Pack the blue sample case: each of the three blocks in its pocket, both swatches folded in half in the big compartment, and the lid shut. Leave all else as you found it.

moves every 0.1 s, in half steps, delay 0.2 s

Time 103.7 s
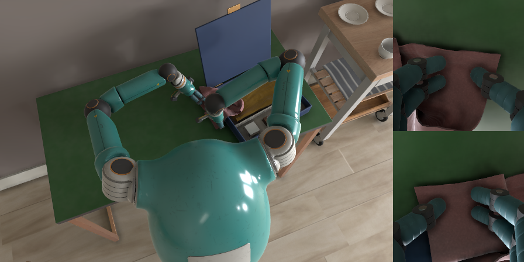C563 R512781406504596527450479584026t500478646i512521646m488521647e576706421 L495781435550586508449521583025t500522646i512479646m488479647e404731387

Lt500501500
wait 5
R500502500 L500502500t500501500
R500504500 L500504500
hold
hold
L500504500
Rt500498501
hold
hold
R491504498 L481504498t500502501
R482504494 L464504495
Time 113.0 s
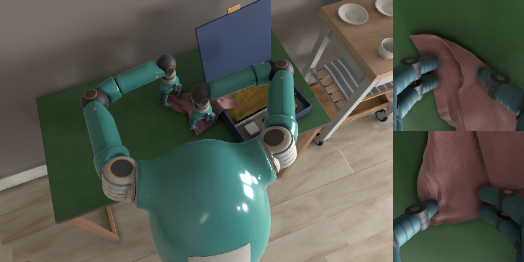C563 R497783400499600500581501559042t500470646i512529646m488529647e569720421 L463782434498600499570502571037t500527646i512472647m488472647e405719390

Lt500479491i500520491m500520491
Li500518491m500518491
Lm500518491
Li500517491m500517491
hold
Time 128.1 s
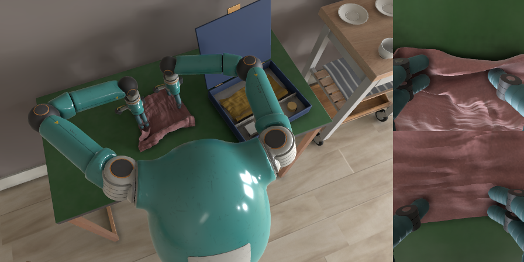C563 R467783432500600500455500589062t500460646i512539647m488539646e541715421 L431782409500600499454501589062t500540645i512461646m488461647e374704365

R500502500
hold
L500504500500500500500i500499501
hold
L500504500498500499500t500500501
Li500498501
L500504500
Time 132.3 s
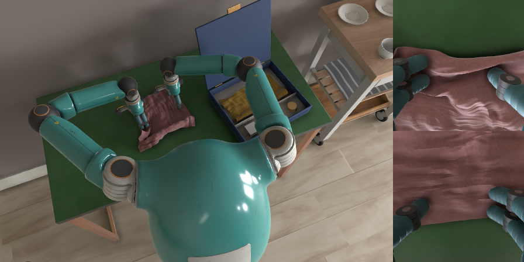C563 R467783432500600500455500589062t500460646i512539646m488539647e541715421 L431782409501600499455501589062t500540646i512461646m488461647e374704365

Rt500500499i500499500
Rm500503500
hold
L497504498i500500501
L487504490
L476504485
R503504500t500500501 L473504479
L470504477e484488475
Rm500503501e500498503 L470504477
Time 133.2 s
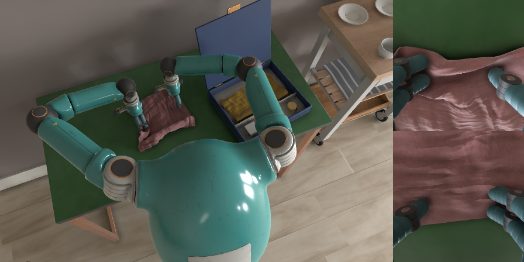C563 R467783432500600500455500589062t500460645i512539646m488539646e541715421 L428782407501600499455501589063t500541646i512461647m488461647e372703361

L470504477t500499500
R503504502i500500501 L469504479
R503500502 L473500479
R502482501i500501500 L482482487
R501458498m500501500 L493460492t500499500
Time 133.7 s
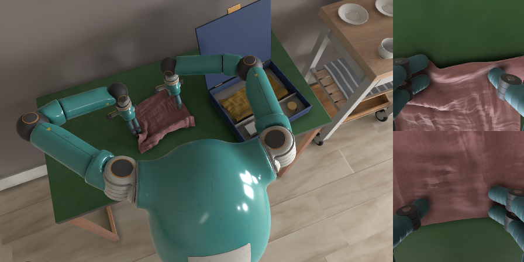C563 R467783432500600500455500589062t500460646i512538647m488540647e541715422 L421782402501600500455501589063t500541646i512461647m488461647e368700354

R500432487m500499500 L507434490500500500500
R503418477497502500500m500498500 L515420484500502500500
R502414471497504500500e507450500 L520416480500504500500
R502420471500504500500 L520424480500504500500
R500440477m500499499 L515442484
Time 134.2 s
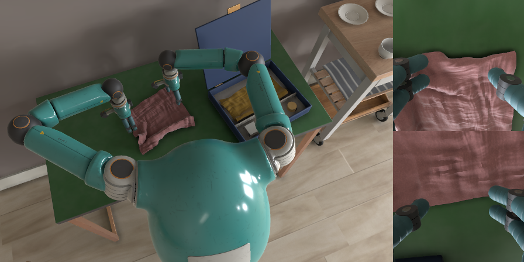C563 R468767429500600499456501590063t500460646i512539647m488540647e543705422 L422767399501600499456501590062t500540646i512461647m488461647e367693350

R499464484498502499500 L511464488499502502500
R499482494 L505484496
hold
hold
R500502500
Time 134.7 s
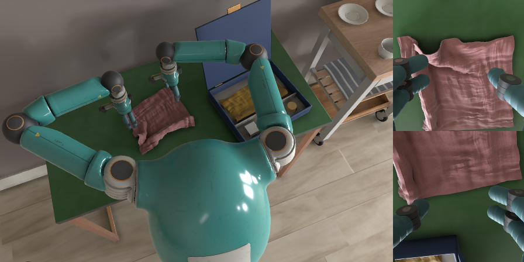C563 R468755424500600499458501591062t500460646i512539647m488539646e543700422 L425755396500600499458501591062t500540646i512461647m488461647e367689349

hold
hold
R500502500 L500500500
hold
R500502500
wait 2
R497500478499500502500 L498506503
R491500448497500500500 L496510509498500499500
R487502418494498501500 L495514514497498498500
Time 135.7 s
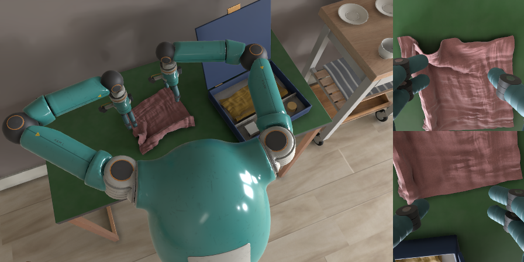C563 R468756424500600499458501591062t500460646i512539647m488539646e543701422 L425755396500600499458501591062t500540646i512461647m488461647e367689350

R483502397493498502500 L494518515495498496500
R481502386492498501500e469500494 L493522520495498496500
R481502383492500501500e463496492 L490526523494498495500
R478506380492500501500 L489530524494498495500
R474510385492498501500 L489530524494498495500
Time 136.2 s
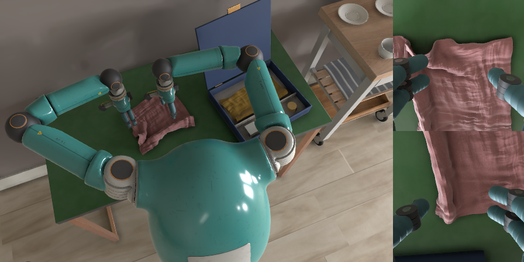C563 R464756398499600493456506590062t500460646i512539647m488539646e536701421 L423760400503600495456506590062t500540646i512461647m488461647e368692352

R464518398492498501500 L491528521495498496500
R457528417492498501500 L494526515497498498500
R451536435492500501500 L496524509e504504508
R450540450494500501500 L499522504
R455540463496498502500 L500518503
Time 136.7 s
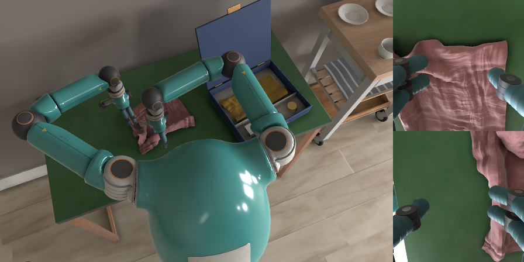C563 R457760372499599487455511589062t500460646i512539647m488539646e522704417 L421767405507599490455512589062t500540646i512461647m488461647e369696355

R464534475496500502500 L500514500
R478518489 L500506500
hold
hold
hold
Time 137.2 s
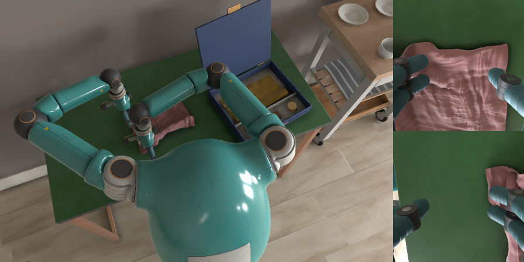C563 R446769362498598483455515588062t500460646i512539647m488539646e511710411 L421772406507599490455512589062t500540646i512461647m488461647e369697356

hold
hold
R502498501
hold
hold
hold
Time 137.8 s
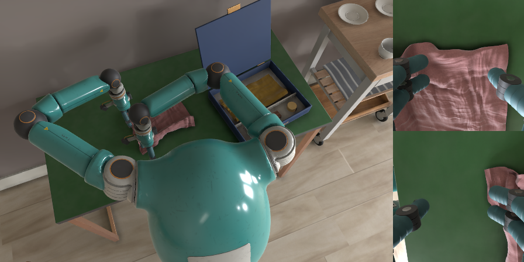C563 R446768363498598483455514588062t500460646i512539647m488539646e512710411 L421772406507599490455512589062t500540646i512461647m488461647e369697356

R498516499 L497514500
R497534498500498500500 L497528500499500502500
R497542498 L497532498
R497540500 L498528499
R497530500 L500522500
R498522503 L500518500498500499500
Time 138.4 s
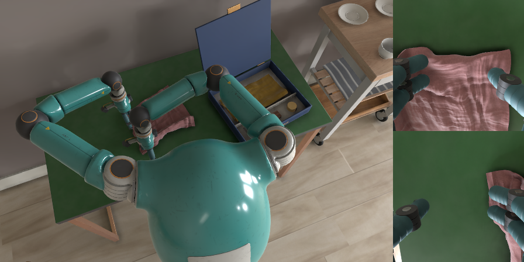C563 R446775362498598483454515588062t500460646i512539647m488539646e511715410 L420777405506599490455512588062t500540646i512461647m488461647e369700357

R496518505 L500516500
R496516505 L500514500
R498510503 L500508500
hold
R500502500 Lt500501500
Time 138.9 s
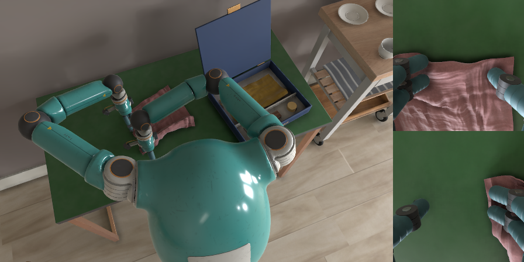C563 R445781363498598483454514588062t500460646i512539647m488539646e511717410 L420781406506599489455513588062t500540646i512461647m488461647e370701358

Rm500500501
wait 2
R500504500498500499500
hold
Lt500502501
hold
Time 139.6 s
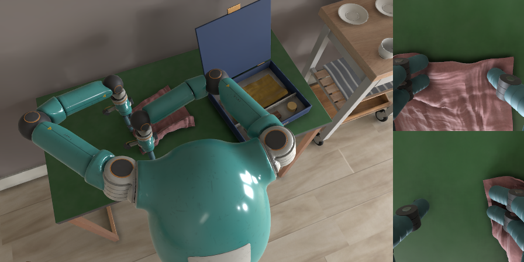C563 R445781363498599483455514588062t500460646i512539647m488539647e511718410 L420781405506599490455512588062t500540646i512461647m488461647e369701358

Rm500501501
L499506502
L490506510
Rm500501500 L481506518
L475506526
L474506528t500505500
L473506529t500508501
L473504529t500510501
